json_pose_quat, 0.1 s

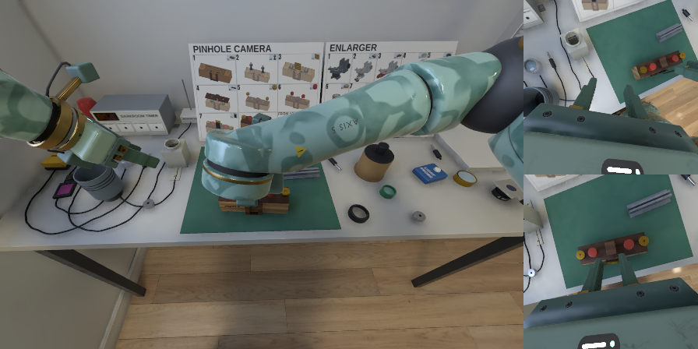R 468 33 131, 51 0 -86, 0 -100 0, 29. L 487 249 193, 46 -28 -84, -53 -85 0, 49. Base. Head 2 49. Camera 205 3 472, 65 2 -76, 4 -100 0
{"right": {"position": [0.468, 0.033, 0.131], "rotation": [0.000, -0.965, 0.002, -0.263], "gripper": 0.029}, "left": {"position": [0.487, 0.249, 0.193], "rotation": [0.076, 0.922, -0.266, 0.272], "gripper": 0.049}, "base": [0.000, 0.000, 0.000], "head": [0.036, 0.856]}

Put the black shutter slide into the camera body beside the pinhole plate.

{"right": {"position": [0.472, 0.033, 0.127], "rotation": [0.001, -0.965, -0.002, -0.262], "gripper": 0.000}}
